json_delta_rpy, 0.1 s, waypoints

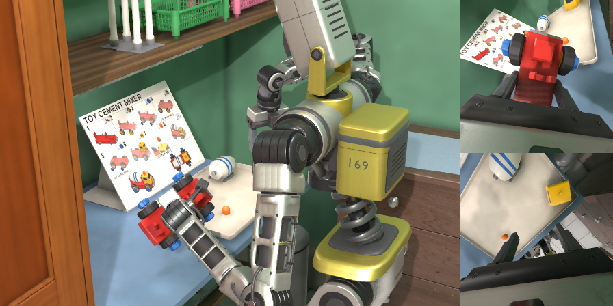R 343 -277 171, 12 -8 -99, -55 -84 0, 74. L 387 101 124, 52 -76 -38, -64 -6 -76, 70. Base. Camera -505 1361 913, 47 -79 -38, -86 -50 -1

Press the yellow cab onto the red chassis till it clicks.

{"right": {"position": {"x": 5.3, "y": -45.2, "z": -28.1}, "rotation": {"roll": -0.3, "pitch": -0.3, "yaw": 0.1}}, "left": {"position": {"x": 6.9, "y": 3.4, "z": -10.9}, "rotation": {"roll": 1.4, "pitch": 8.1, "yaw": 4.6}, "grip": 0.54}}
